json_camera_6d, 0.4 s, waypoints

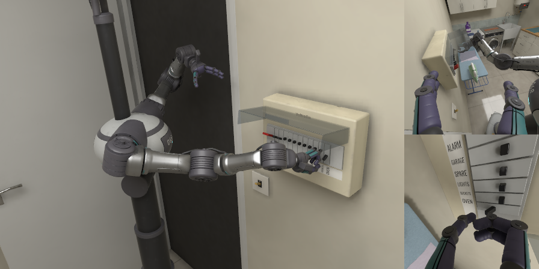R 324 89 969, 82 18 54, 32 -93 -18, 0, tips 0 0 96, 8 7 71, -8 7 71. L 23 -187 1182, 48 66 -58, -88 40 -27, 83, tips 0 50 96, 8 -49 97, -8 -49 97. Camera 1847, -9 -91 -40
{"right": {"position": [0.324, 0.089, 0.969], "rotation": [-0.471, -0.319, 0.822, 0.324, -0.930, -0.175], "gripper": 0.000, "thumb": [0.000, 0.000, 0.096], "index": [0.008, 0.007, 0.071], "middle": [-0.008, 0.007, 0.071]}, "left": {"position": [0.023, -0.187, 1.182], "rotation": [-0.051, -0.641, -0.766, -0.876, 0.397, -0.274], "gripper": 0.083, "thumb": [0.000, 0.050, 0.096], "index": [0.008, -0.049, 0.097], "middle": [-0.008, -0.049, 0.097]}}

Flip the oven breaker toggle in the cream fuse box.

{"right": {"position": [0.342, 0.077, 0.975], "rotation": [-0.472, -0.317, 0.823, 0.217, -0.946, -0.240], "gripper": 0.000, "thumb": [0.000, 0.000, 0.096], "index": [0.008, 0.008, 0.072], "middle": [-0.008, 0.008, 0.072]}, "left": {"position": [0.023, -0.188, 1.182], "rotation": [-0.051, -0.641, -0.765, -0.876, 0.397, -0.274], "gripper": 0.083, "thumb": [0.000, 0.050, 0.096], "index": [0.008, -0.049, 0.097], "middle": [-0.008, -0.049, 0.097]}}
